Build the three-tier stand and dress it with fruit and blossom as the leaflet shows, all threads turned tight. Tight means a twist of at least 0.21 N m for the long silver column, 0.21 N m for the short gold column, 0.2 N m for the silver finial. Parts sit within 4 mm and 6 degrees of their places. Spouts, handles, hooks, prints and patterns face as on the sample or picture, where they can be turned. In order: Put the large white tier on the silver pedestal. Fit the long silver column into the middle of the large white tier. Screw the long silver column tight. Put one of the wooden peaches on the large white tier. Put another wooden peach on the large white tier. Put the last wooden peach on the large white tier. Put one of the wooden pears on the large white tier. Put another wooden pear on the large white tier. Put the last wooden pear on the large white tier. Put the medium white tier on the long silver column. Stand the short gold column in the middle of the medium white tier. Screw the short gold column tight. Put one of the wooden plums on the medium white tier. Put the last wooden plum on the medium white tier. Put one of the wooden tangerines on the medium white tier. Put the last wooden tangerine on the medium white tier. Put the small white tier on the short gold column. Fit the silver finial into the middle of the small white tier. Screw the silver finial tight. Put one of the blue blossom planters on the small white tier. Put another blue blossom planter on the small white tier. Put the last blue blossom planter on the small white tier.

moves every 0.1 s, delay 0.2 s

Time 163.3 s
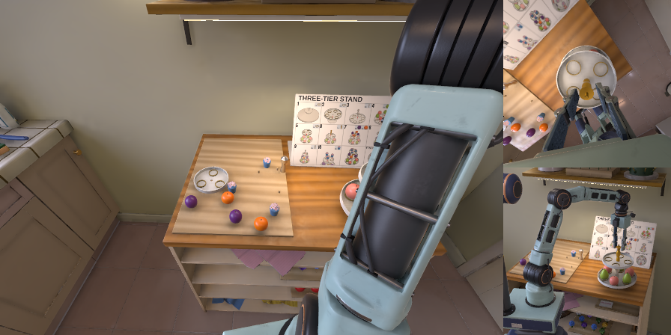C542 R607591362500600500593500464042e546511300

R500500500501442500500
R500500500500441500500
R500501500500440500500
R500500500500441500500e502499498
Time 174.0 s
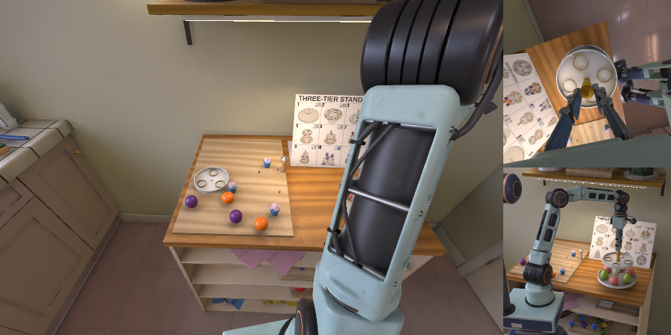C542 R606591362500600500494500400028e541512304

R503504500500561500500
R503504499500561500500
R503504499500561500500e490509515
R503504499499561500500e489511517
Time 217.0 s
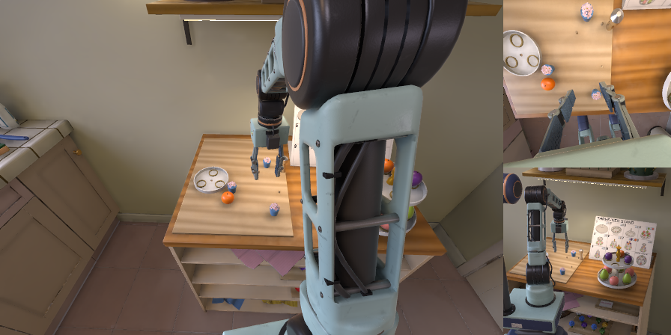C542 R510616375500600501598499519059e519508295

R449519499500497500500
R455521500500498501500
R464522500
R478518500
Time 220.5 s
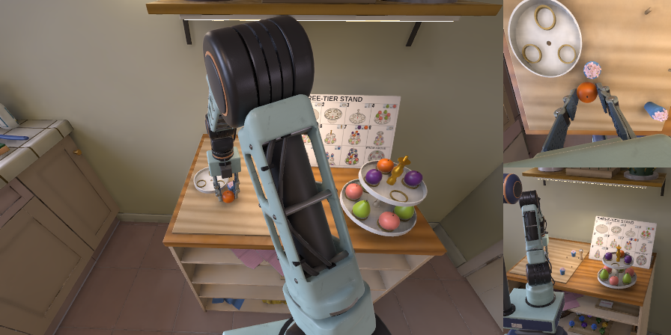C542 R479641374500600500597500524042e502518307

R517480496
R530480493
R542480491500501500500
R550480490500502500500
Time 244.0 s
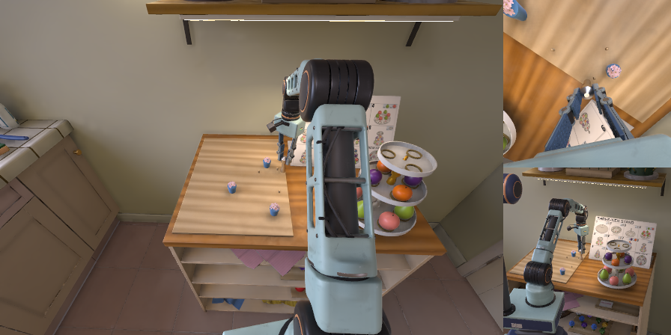C542 R534633414500600500425500566028e532533331

R500479499
R504473497
R510469493
R519465487
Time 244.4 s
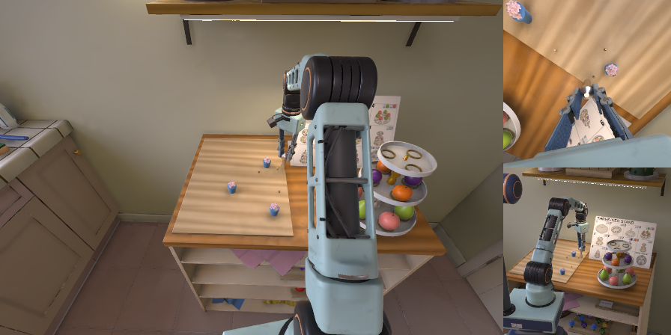C542 R534627414500600501425500566028e532531329

R526463482499501501500
R530463479499502500500
R531464478499502500500
R530465477
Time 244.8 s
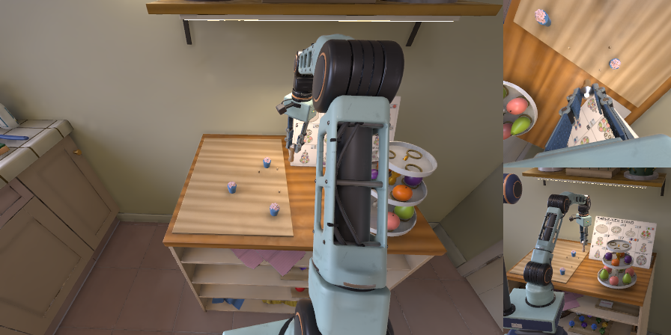C542 R541612409499600501426499567028e535524322

R531466477500502500500
R532466478
R532466477499502500500
R533466477499502500500
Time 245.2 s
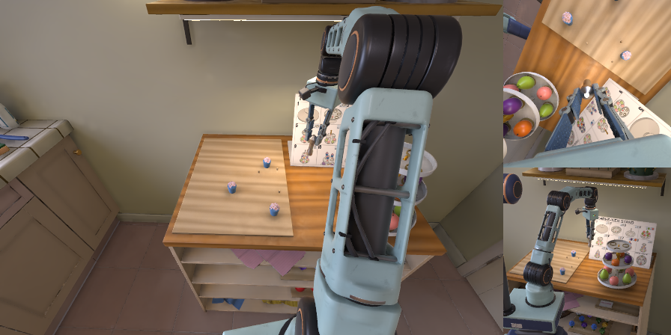C542 R553599400499600500427499568028e539517312

R533467477499502500500
R534468476500502499500
R534469476500502499500
R535470475499502500500
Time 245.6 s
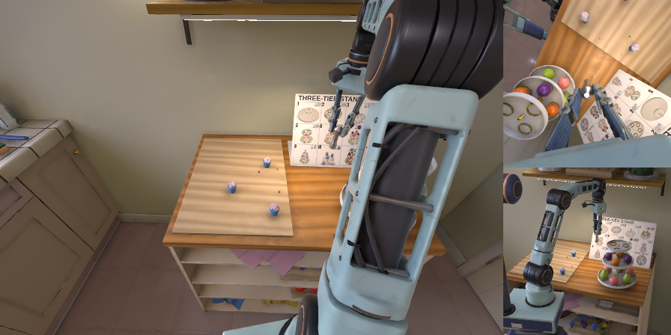C542 R569582389499600500429499571028e543513305

R537473475499502500500
R538477474
R538480472500501500500
R539485472500502500500
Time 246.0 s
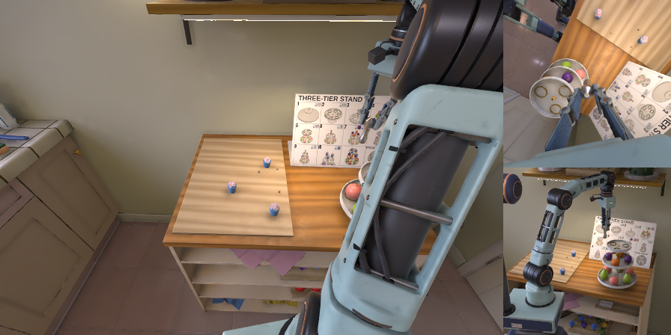C542 R584569378500600500431499573028e546511299

R538492474
R529504479
R520514486
R511516493
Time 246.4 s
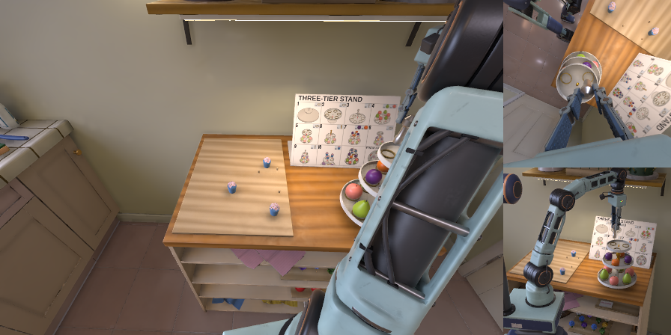C542 R601562366499600501433499574028e551510296

R504513497
R500508499
R500502500
hold
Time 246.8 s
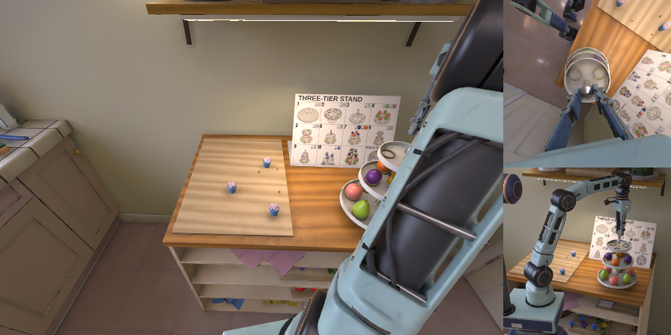C542 R607569362499600500433499574028e552510294

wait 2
R500500501
R501501501
R501503501
R500505500
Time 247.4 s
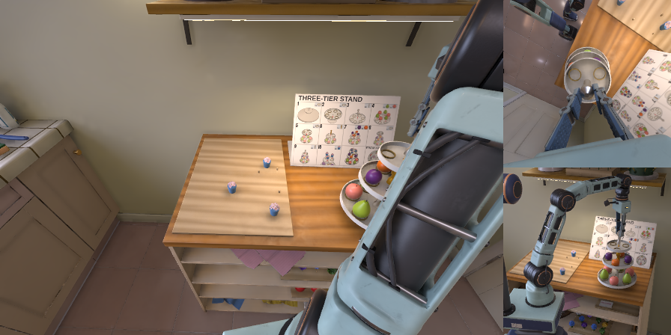C542 R607569362500600500433499574028e552510294

R500505500
R500505500
R500505500
R500505500
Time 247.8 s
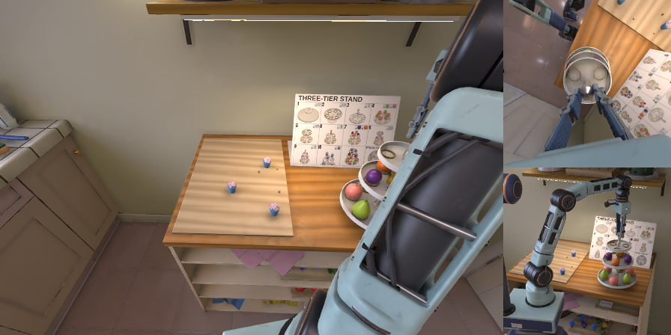C542 R607571362500600500433499574028e552510294

R500505500
R501500500
hold
hold
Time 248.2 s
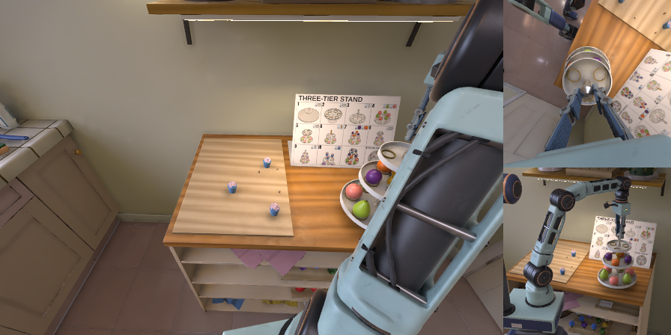C542 R607572362500600500433500574027e552510294

hold
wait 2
R501501500500525500500
R501503500500550500500
R500503500500559500500
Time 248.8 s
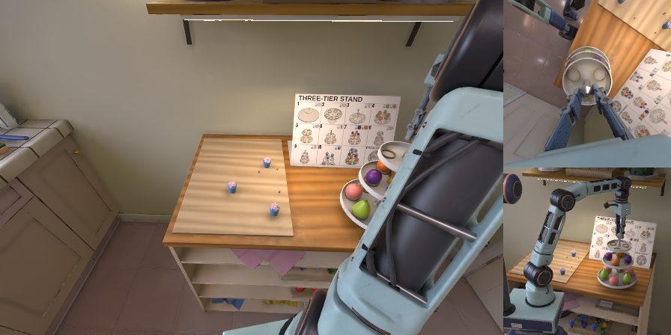C542 R607572362500600500433500574027e552510294

R500503500500560500500
R500503500500561500500
R499503500500561500500
R499503500500561500500
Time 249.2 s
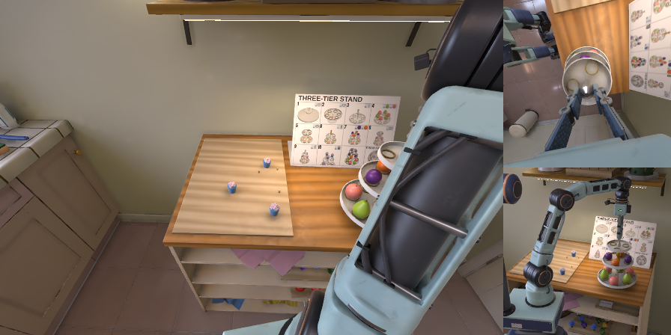C542 R607572362500600500506500600027e550510296

R499503501500561500500
R499503501500560500500
R499503502500560500500
R499503502500561500500
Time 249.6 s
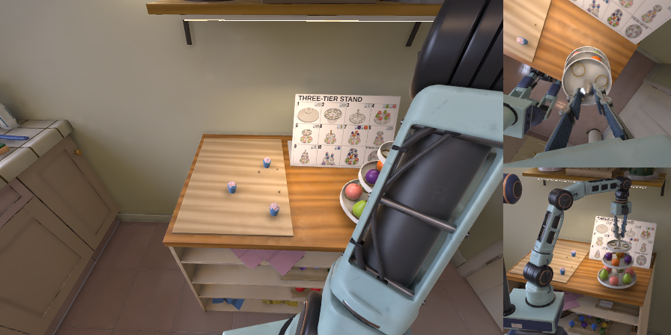C542 R606572362500600500583500556027e548510297

R499503502500560499500
R499503503500561499500
R500503503500561500500
R500503503500561500500
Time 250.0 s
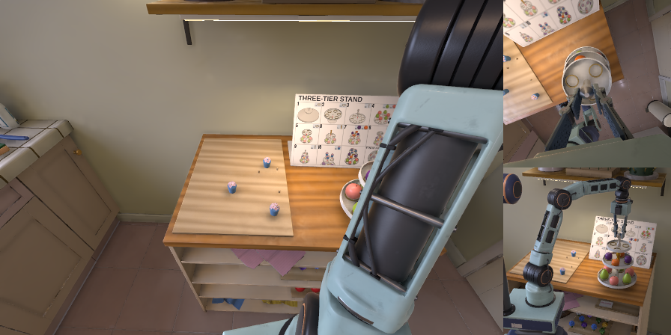C542 R606572362500600500596500471027e546510299

R500503503499560499500
R501503503500561500500e492504511
R501503502500561500500
R501503503499561499500
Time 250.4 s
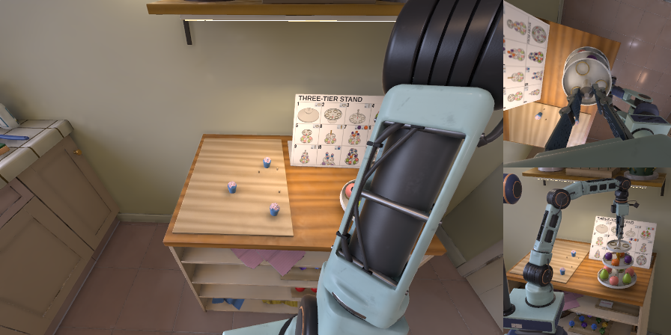C542 R606572362500600500537501407027e544511301

R502503502499561500500
R502503502499561500500
R502503501499560500500
R502503501499561500500
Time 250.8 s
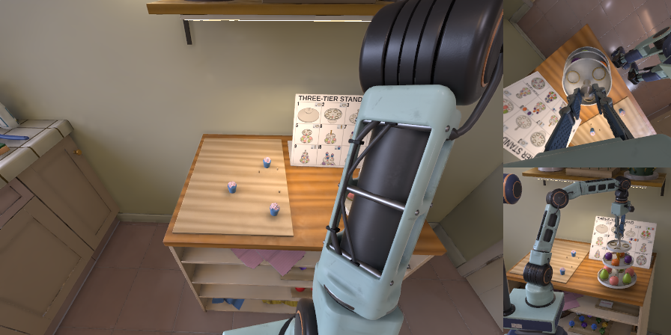C542 R606572363499600501450500413027e541512305

R502503501499561500500
R502503500499560500500
R502503500499557500500
R501502500499538500500
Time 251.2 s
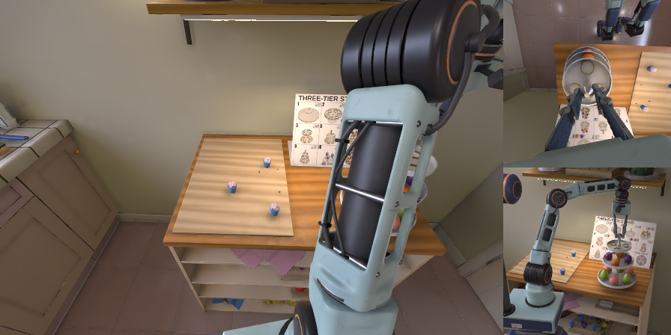C542 R607573363500600501404500474027e538514309

R501501500499517500512
R501501500500506500500
hold
hold
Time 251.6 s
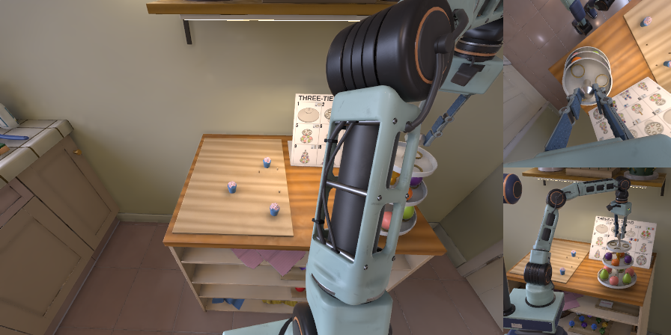C542 R607573362500600500409500540031e536516312

R499500500500496500500
R499500500500475500500
R499499500500454501500
R500499499499444500500
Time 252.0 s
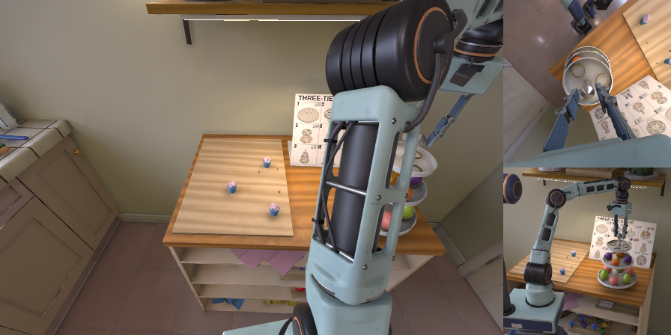C542 R607573362500600501408500540040e536516311

R500499500500441500500
R500500500500440500500
R501500500500440500500
R500500500500442501500
